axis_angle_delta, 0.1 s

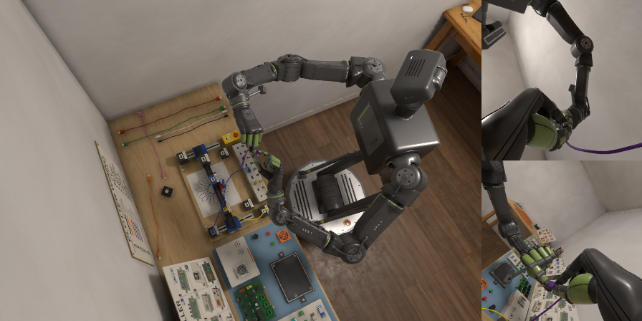R 557 39 400, 10 61 -79, -36 76 54, 0, tips 15 41 126, 16 55 126, 7 44 74, -10 40 65, -21 40 59. L 541 55 374, 65 -69 33, 76 55 -34, 0, tips 15 -37 124, 16 -57 126, 6 -46 62, -10 -42 56, -22 -42 51. Base. Camera 705 488 1424, -9 -37 -92, -99 17 3

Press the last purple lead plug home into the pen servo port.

right position: 0.0 0.0 0.0; thumb: 0.0 1.2 -0.4; index: 0.2 -1.3 -0.5; middle: 0.0 0.0 -0.3; ring: 0.0 0.0 -0.3; little: 0.0 0.0 -0.3
left position: 0.0 0.0 0.0; rotation: 0.34 -0.48 -0.81 0.1; thumb: 0.1 -0.8 -0.2; index: 0.1 0.9 -0.3; middle: 0.0 0.0 0.0; ring: 0.0 -0.1 0.0; little: 0.1 0.1 0.1
